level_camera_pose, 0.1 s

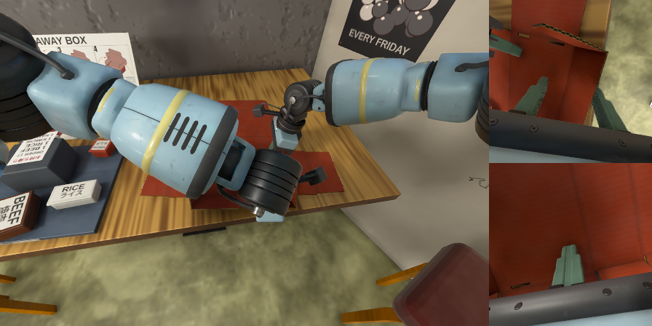R 77 440 400, -28 96 2, 0 -2 100, 0. L 56 401 240, 11 89 44, 1 44 -90, 65. Base. Head 0 50. Camera 457, 0 77 64, 100 0 0
R519610350472596502500498600000 L514600310511589544501544410065 B500500500 E500500

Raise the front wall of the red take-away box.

R519613349473596501500499600000 L515599314528589536502537407053
